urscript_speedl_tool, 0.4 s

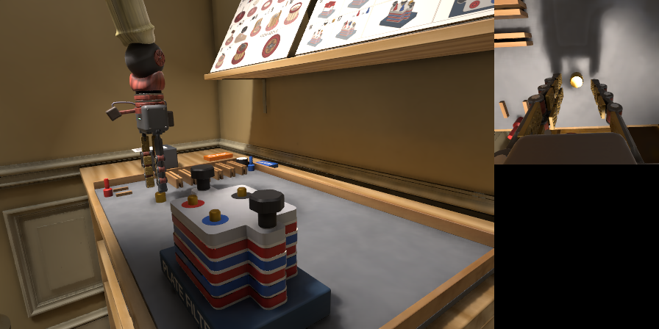R -222 191 692, -1 100 0, 53 0 -85, 48. Camera 252, -1 23 97, 100 4 0

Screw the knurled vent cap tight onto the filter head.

speedl(in_tool([0.000, 0.001, 0.039, 0.00, 0.00, 0.00]), a=5)
rq_move(163)
